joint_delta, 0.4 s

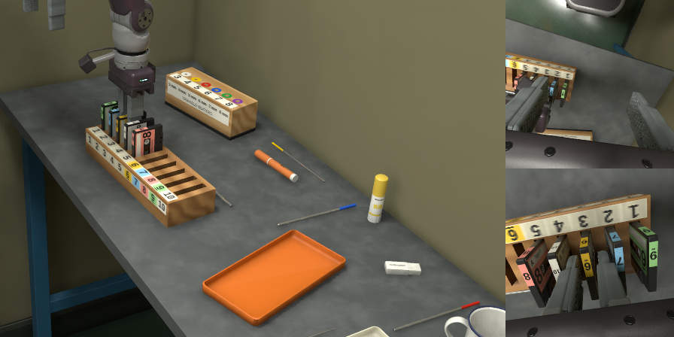R joints -12 51 21 86 0 22 15, 473 -101 99, 0 0 -100, 4 100 0, 21. L joints -31 12 18 112 0 38 31, 351 14 301, 0 0 -100, 0 100 0, 94. Torso joints 818. Camera -324 -1372 888, 57 64 -51, 78 -62 9

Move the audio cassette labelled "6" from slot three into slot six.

R501502498497501503499479 L500500500500500500500500
